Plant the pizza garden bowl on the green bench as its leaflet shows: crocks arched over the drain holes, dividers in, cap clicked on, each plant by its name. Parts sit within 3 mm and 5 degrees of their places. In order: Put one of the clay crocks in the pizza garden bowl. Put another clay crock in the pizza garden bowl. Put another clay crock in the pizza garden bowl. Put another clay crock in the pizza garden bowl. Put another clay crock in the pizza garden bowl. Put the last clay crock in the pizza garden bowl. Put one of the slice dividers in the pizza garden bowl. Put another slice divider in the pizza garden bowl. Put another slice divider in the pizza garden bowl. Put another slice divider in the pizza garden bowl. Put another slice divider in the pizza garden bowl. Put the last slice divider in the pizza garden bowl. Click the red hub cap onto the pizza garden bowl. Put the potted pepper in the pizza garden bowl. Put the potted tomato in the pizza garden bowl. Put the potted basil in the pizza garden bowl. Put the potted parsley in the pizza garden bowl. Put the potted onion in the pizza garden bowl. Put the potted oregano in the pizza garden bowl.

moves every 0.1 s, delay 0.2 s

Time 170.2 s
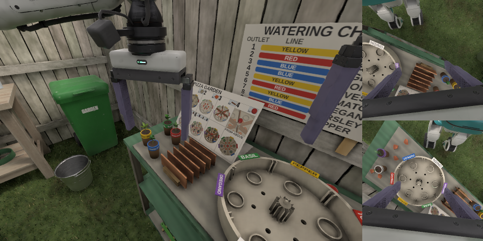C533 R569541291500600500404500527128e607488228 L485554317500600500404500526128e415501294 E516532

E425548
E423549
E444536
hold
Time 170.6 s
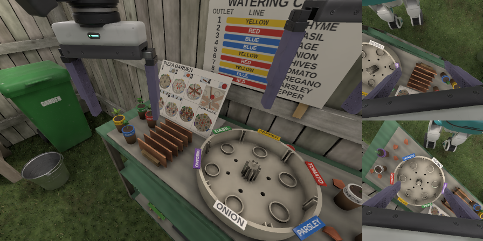C543 R549537307500600500400500500128e603484257 L461550311500600500400500500128e399496270 E501542

hold
hold
hold
hold
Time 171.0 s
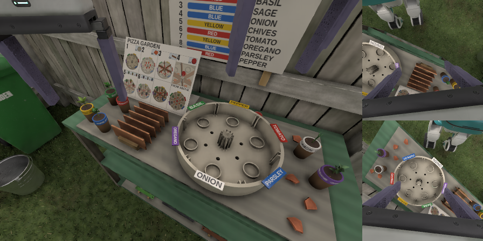C547 R540535313500600500401500490128e599482268 L452548307500600500401500489128e395495260 E495546

hold
R504507511501503500460 L494504500500495500500
R509515523502505500460 L487507500500490500500
R513522534503508500460 L482510501500486500500
R515526540504509500460e501510511 L479512501500484500500
R516527543505510500460e499509512 L477513500500483500500
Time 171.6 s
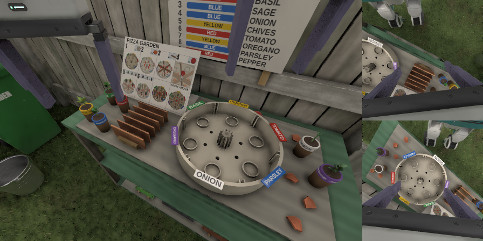C547 R542539319500600502400500495107e599485271 L449551307500600500402500479128e392496258 E495546

R516527543505510500461e497510513 L477513500500482500500
R517528543505510499500e498516517 L477513500500482500500
R517528543505510499500e499521520 L477513501500482500500
R517527544505510499500 L477513501500482500500
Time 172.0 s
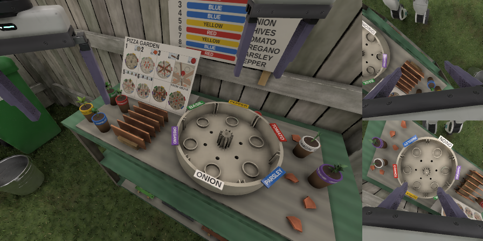C547 R549551338501600508401500510071e598490278 L439556307500600500411500454128e385500253 E495546

R517527544505510499500 L477513500500482500500
R516527544505510499500 L476514500500483500500
R517528544505510499500e490523520 L476516500500482500500
R517528543505510498500e488524520 L477519500500482500500
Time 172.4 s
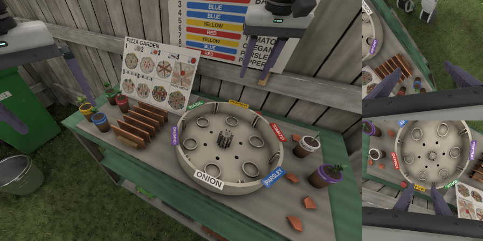C547 R557563357504599513403500525049e595499287 L428562307500600500427501432128e380504248 E495546

R517528543505510498500 L477522501500482501500
R516529543505510498500 L477527501500483501500e491510491
R515531540505510498500 L478532500500483500500e491512491
R513532534505508498500 L482536500500486500500e492515494
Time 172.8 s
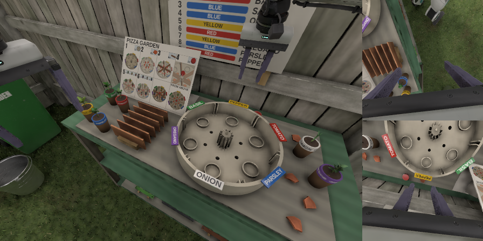C547 R564576376508598518408500540049e587510296 L418571307500600500448500414128e375509244 E495546

R510532527504506498500 L487538500500490500500e494515497
R506529517 L493533500500495500500e496511499
R503523509502501500500 L497524500
R501513504501501500500 L499512500
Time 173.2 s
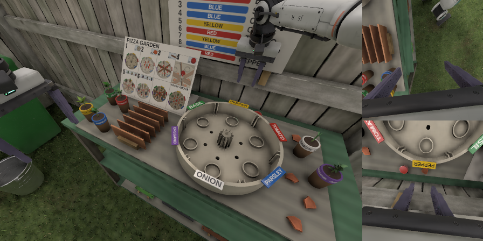C547 R569590389513597521413501550049e578521302 L411587306500600500465500406128e373515242 E495546

L500504500
hold
hold
R498511496500502500500
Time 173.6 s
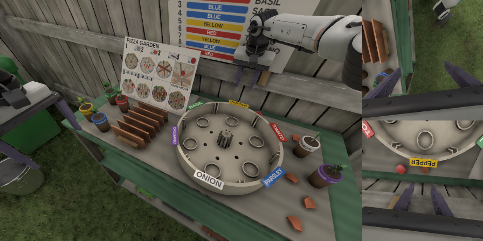C547 R569595390513597522414500551049e577524302 L411592307500600500466500406128e372516242 E495546

R495523492500504500500
R495532492500504500500e508511500
R497535495501503500500e506516502
R499538500501502500500
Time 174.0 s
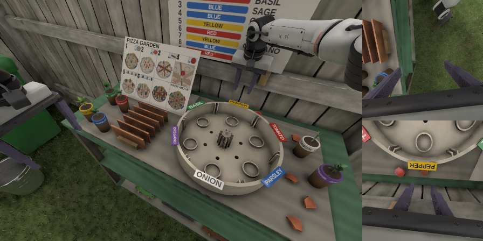C547 R568603388514597521416500555049e579526302 L411592307500600500465500406128e372516242 E495546

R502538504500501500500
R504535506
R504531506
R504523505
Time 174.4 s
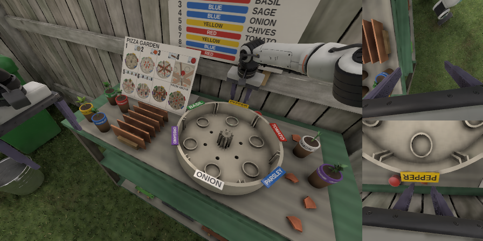C547 R568618389515597521417500556049e576536304 L411592307500600500465500406128e372516242 E495546

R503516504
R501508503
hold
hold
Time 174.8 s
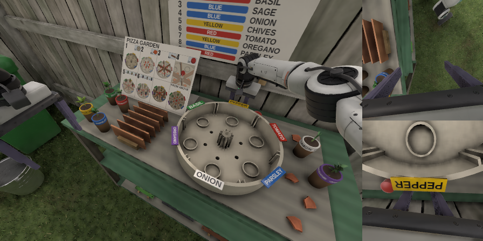C547 R570627390515597521417500556049e571544304 L411592307500600500465500406128e372516242 E495546

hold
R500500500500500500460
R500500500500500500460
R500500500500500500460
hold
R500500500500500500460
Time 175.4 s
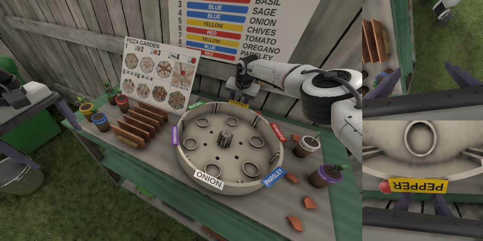C547 R570627391515597521417500556049e571544304 L411592307500600500465500406128e372516242 E495546

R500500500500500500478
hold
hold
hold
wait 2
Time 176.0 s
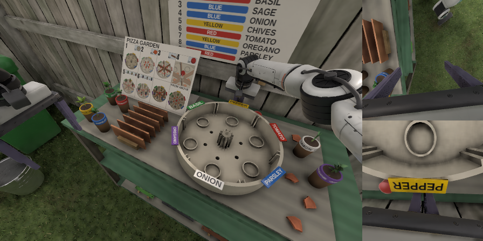C547 R570627391515597521417500556008e571544304 L411592307500600500465500406128e372516242 E495546

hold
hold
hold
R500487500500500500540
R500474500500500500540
